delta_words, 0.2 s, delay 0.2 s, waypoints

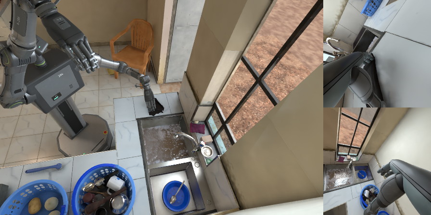R -273 444 532, 0 100 0, 84 0 -55, 114, tips 18 -13 147, 25 124 148, 5 125 149, -15 125 145, -33 123 122. L -2 1303 964, 30 95 1, -10 2 99, 114, tips 16 38 130, 24 -148 132, 5 -148 133, -15 -148 128, -35 -144 105. Camera 2103, 7 81 58, 100 -8 0

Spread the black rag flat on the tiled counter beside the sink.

R right 1 down 1 L left 74 down 7 near 15 ccw 5 tipleft 1t511496502i506504503m500500500r500501501l500500500
